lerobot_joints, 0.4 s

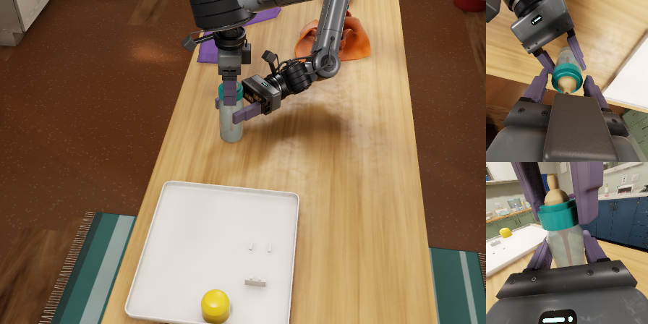R joints 23 25 -101 73 54 14 -133, 402 15 85, 70 71 0, 71 -70 0, 58. L joints 77 10 -107 92 -71 -14 -1, 398 10 141, 0 0 -100, -13 99 0, 70. Torso joints 686. Camera 235 1058 947, 9 -71 -70, -99 -13 0
{"right_j1.pos": 22.6, "right_j2.pos": 25.0, "right_j3.pos": -101.1, "right_j4.pos": 72.9, "right_j5.pos": 53.8, "right_j6.pos": 13.6, "right_j7.pos": -133.2, "right_grip.pos": 62, "left_j1.pos": 76.6, "left_j2.pos": 10.3, "left_j3.pos": -106.8, "left_j4.pos": 91.9, "left_j5.pos": -71.0, "left_j6.pos": -13.8, "left_j7.pos": -1.5, "left_grip.pos": 75, "t1.pos": 686.5}

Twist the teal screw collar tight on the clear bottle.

{"right_j1.pos": 22.6, "right_j2.pos": 25.0, "right_j3.pos": -101.1, "right_j4.pos": 72.9, "right_j5.pos": 53.8, "right_j6.pos": 13.7, "right_j7.pos": -133.1, "right_grip.pos": 55, "left_j1.pos": 76.3, "left_j2.pos": 10.4, "left_j3.pos": -106.6, "left_j4.pos": 92.0, "left_j5.pos": -71.2, "left_j6.pos": -14.2, "left_j7.pos": 47.1, "left_grip.pos": 75, "t1.pos": 686.7}
